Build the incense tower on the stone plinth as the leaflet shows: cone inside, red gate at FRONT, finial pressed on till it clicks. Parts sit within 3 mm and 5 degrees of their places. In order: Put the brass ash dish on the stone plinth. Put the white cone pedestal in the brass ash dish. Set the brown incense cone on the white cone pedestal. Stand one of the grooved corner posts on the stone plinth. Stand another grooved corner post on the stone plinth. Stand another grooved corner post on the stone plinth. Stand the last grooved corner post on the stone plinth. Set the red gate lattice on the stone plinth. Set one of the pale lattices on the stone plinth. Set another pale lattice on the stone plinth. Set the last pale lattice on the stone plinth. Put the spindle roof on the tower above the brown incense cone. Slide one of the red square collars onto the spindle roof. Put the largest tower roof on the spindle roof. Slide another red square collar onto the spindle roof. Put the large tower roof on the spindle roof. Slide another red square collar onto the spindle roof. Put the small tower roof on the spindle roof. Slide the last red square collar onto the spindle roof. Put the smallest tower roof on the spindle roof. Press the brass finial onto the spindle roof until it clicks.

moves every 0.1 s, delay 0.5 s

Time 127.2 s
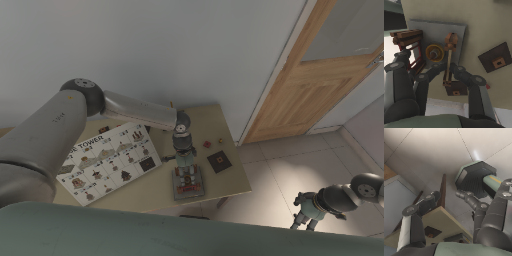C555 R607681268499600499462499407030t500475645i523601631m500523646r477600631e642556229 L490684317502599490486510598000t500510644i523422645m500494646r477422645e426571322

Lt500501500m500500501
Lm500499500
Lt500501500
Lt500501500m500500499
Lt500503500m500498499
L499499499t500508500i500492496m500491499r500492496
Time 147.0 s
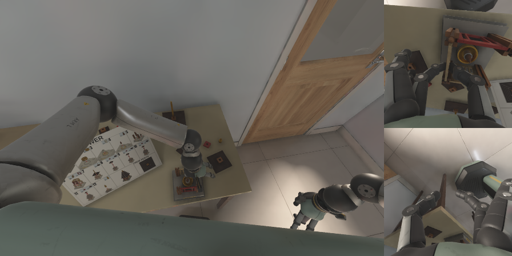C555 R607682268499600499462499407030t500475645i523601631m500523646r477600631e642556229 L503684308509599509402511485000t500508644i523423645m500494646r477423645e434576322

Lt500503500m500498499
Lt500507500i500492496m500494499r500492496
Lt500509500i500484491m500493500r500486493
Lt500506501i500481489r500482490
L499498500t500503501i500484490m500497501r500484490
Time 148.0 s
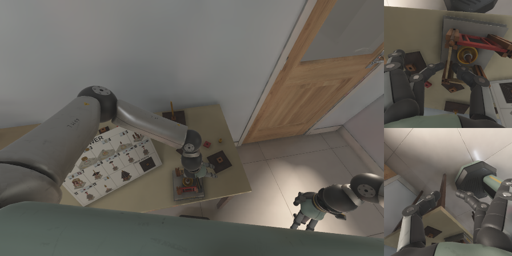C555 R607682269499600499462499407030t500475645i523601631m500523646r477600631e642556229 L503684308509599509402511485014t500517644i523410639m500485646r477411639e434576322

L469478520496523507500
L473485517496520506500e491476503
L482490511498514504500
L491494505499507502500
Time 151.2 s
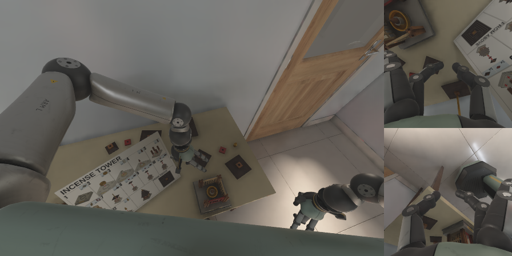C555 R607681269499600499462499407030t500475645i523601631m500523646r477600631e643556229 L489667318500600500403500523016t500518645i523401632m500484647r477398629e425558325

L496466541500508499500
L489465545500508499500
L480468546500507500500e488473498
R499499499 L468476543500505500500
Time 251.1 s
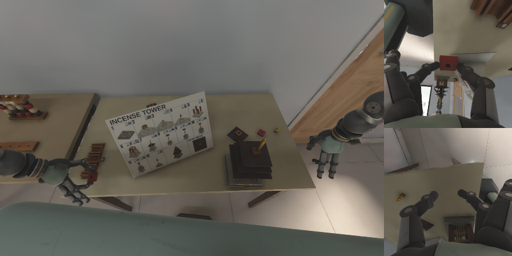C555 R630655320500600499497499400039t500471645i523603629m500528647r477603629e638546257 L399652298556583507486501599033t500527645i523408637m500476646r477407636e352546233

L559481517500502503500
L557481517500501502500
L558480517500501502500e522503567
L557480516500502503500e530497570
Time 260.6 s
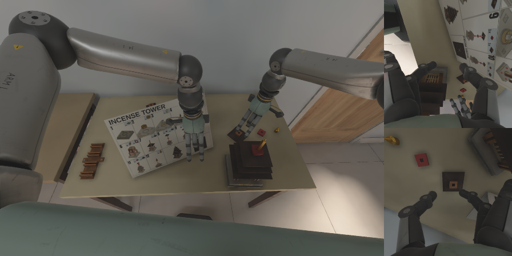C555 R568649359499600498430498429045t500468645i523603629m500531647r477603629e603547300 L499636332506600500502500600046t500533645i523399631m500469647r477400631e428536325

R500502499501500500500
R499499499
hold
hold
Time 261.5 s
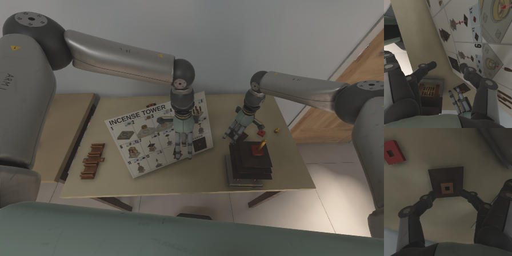C555 R562670360499600498425498433045t500468645i523603629m500531647r477603629e593561304 L491640335499600500503500600046t500533645i523399631m500469647r477400631e426537324

hold
R500506499t500503500m500496500
R499513499t500507500m500493500
R499515499t500510500m500489500
R500512499t500512500m500488500
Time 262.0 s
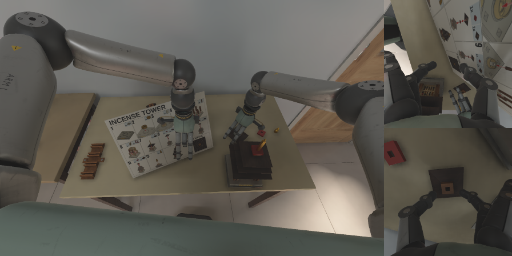C555 R562670360499600498426498433045t500468645i523603629m500531647r477603629e593561304 L491640334499600500503500600046t500533645i523399631m500469647r477400631e426537324

R500507498t500501500m500497499
Rt500506499i500498501m500490497r500499501
Rt500511496i500495504m500483493r500496504
Rt500516495i500494505m500477491r500493506
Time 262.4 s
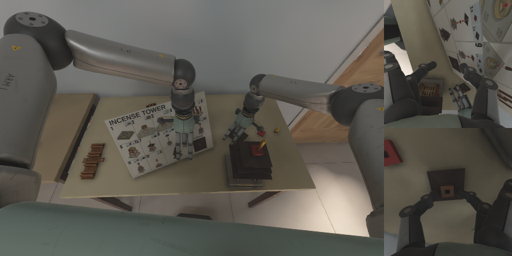C555 R562674360499600498425498433038t500471645i523603629m500527647r477603629e592562304 L491640334499600500503500600046t500533645i523399631m500469647r477400631e426537324

Ri500494505m500479492r500493506
Rt500515495i500494505r500493505
Ri500494505r500493505
Ri500493505r500494504
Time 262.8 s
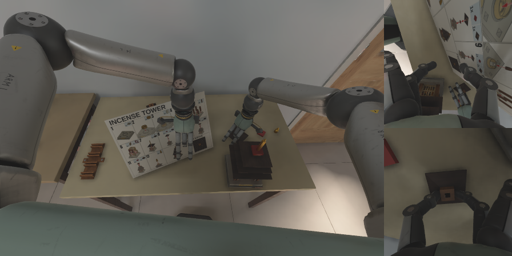C555 R562676360499600498425498433025t500477645i523601630m500519646r477602630e591565305 L491640334499600500503500600046t500533645i523399631m500469647r477400631e426537324

Ri500493504r500493504
Ri500496503r500493504
R499497499i500496502r500494504
R500486499i500495503r500494503
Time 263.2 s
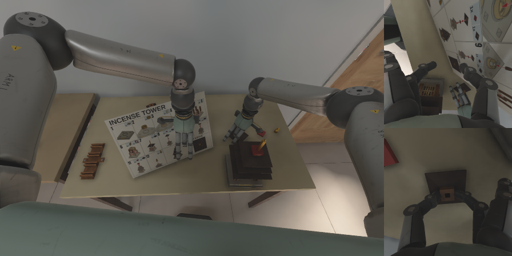C555 R562676360499600498425498433023t500478645i523595636m500518646r477594636e591565305 L491640334499600500503500600046t500533645i523399631m500469647r477400631e426537324

R500471499i500498501m500479491
R500454499i500497501r500498501
R500442498i500498501r500497501
R500435499e509461500
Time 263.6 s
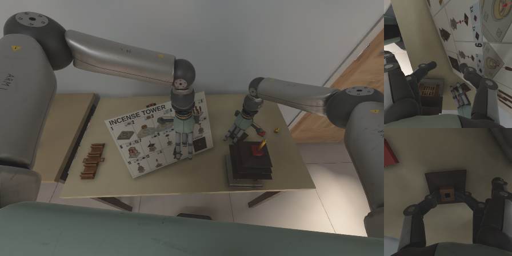C555 R562676360499600498425498433023t500478645i523588640m500518646r477586641e591565305 L491640334499600500503500600046t500533645i523399631m500469647r477400631e426537324

R499435499i500496502e504453499
R499435499i500497501r500498501e499452498
R499435498e496451496
R499434496499499500500i500498501e494448492
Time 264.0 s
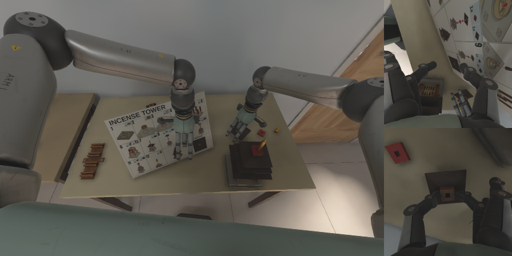C555 R562662360499600498426498433022t500478645i523584643m500518646r477582644e595558304 L491640334499600500503500600046t500533645i523399631m500469647r477400631e426537324

R499436491499496500500e495452489
R499442477500490500500e503453481
R498452461500483500500e513460475
R497467447499477500500e520474473
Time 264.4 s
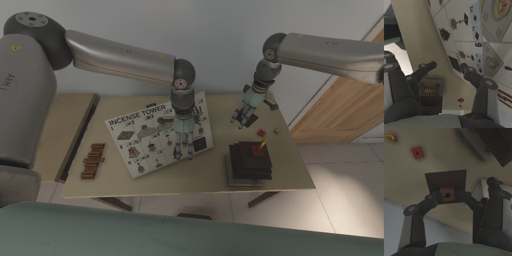C555 R562634361499600499426498433022t500478645i523580644m500518646r477579645e599539302 L491640334499600500503500600046t500533645i523399631m500469647r477400631e426537324

R496479440499473500500e523482471
R496485437499471500500e520479468 L500500500
R496488437498471500500e518481469
R495493442498473500500e517490474
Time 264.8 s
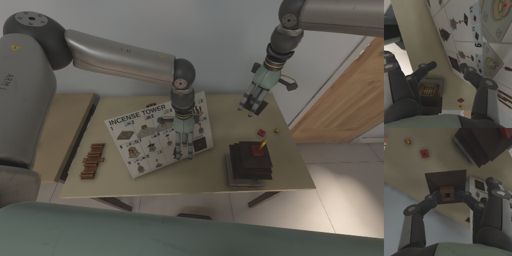C555 R562607354499600499433498425022t500478645i523579645m500518646r477578645e600516295 L491640334499600500503500600046t500533645i523399631m500469647r477400631e426537324

R495499450499476500500e515498481
R497508469499485500500e509504493
R498514490e503507504
R499511499e499506507
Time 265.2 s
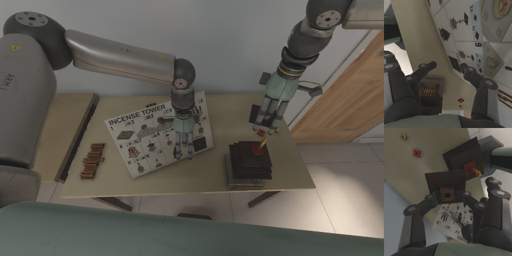C555 R560598329500600498468498405022t500478645i523579645m500518646r477578645e609505281 L491640335499600500503500600046t500533645i523399631m500469647r477400631e426537324

R499504500e499502504
hold
hold
hold
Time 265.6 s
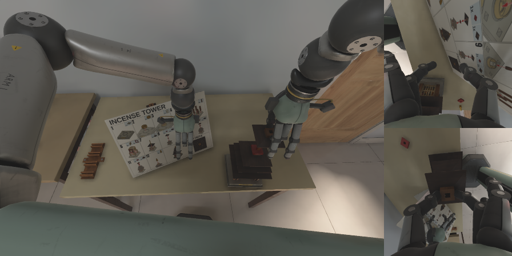C555 R559599312500600497496497400022t500478645i523579645m500518646r477578645e616503272 L491640335499600500503500600046t500533645i523399631m500469647r477400631e426537325

hold
R499502500
R499505500499500501500
R499506500
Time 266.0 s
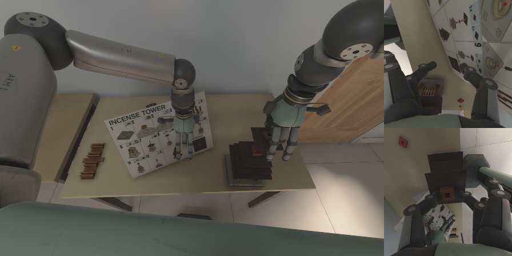C555 R559601311500600496496496400022t500478645i523579645m500518646r477578645e616504273 L491640335499600500503500600046t500533645i523399631m500469647r477400631e426537324

R499504499
R499503498
R499502498
R499502499
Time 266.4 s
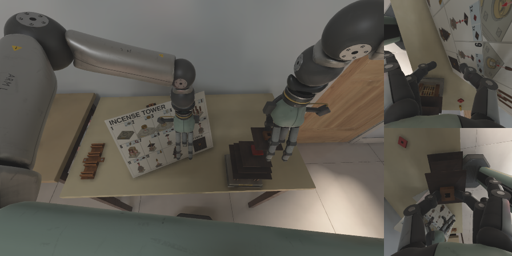C555 R559602312500600496496496400022t500478645i523579645m500518646r477578645e616504273 L491640335499600500503500600046t500533645i523399631m500469647r477400631e426537325

hold
R499501499
R499501499
hold
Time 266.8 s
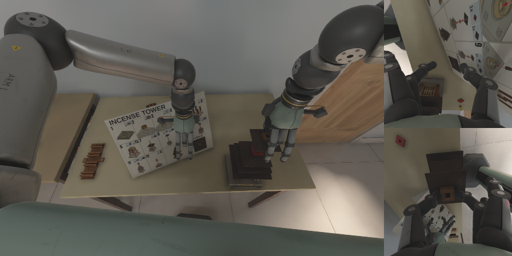C555 R559604311499600496496496400022t500478645i523579645m500518646r477578645e616506274 L491640335499600500503500600046t500533645i523399631m500469647r477400631e426537325

hold
hold
R499507499
R499515499
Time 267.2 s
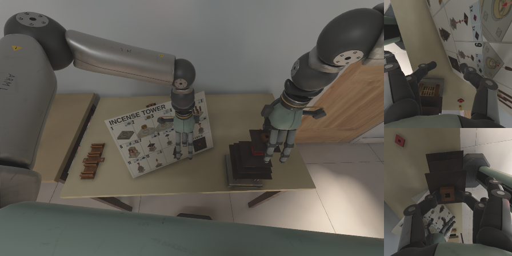C555 R559605312499600496496496400022t500478645i523579645m500518646r477578645e616506274 L491640335499600500503500600046t500533645i523399631m500469647r477400631e426537325

R499520499
R499521499
R499521499
R500519499e495507509
R500513499e496504506
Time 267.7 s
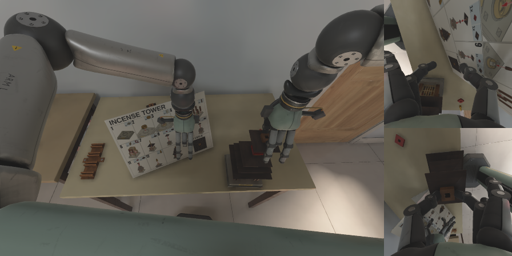C555 R559606312499600496496496400022t500478645i523579645m500518646r477578645e616507275 L491640335499600500503500600046t500533645i523399631m500469647r477400631e426537325

R499508499
R499504499
hold
hold
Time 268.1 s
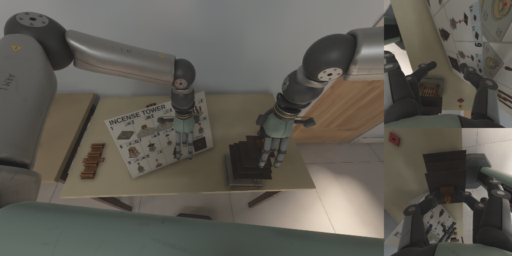C555 R559616311499600495496495400022t500478645i523579645m500518646r477578645e616512279 L491640335499600500503500600046t500533645i523399631m500469647r477400631e426537325

Rt500507498m500489497
Rt500501500m500499500
Rt500499500m500501500
hold
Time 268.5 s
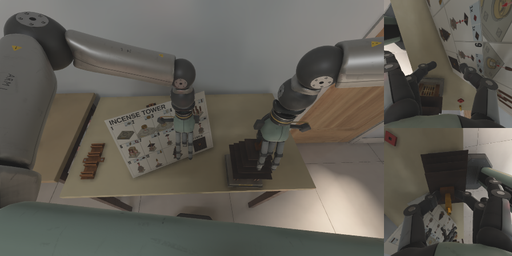C555 R559620312499600495496495400022t500478645i523579645m500518646r477578645e615514281 L491640335499600500503500600046t500533645i523399631m500469647r477400631e426537325

Rt500499500m500500499
Rt500499500m500501500
Rt500495500i500502499m500505500r500502499
Rt500490500i500512493m500510500r500513493
Rt500488500i500514492m500512500r500516491
Rt500491500i500515491r500516490
Rt500495500i500513491m500505500r500513491
Ri500510492r500510492
R499494499i500507494r500507494
